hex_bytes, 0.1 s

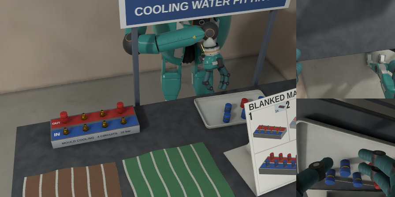R 274 806 1025, 20 93 -30, 84 -1 55, 37, tips 0 -27 145, 12 27 146, -12 26 146. L 723 611 1133, 1 99 -13, -100 0 -7, 126, tips 0 75 145, 12 -74 147, -12 -74 147. Base. Camera 877, 0 64 77, 100 1 0

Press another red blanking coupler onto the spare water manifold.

75889D8457D97FB799B55800800800800800800800800800800800800800800800000800800800800800800800800800800800800
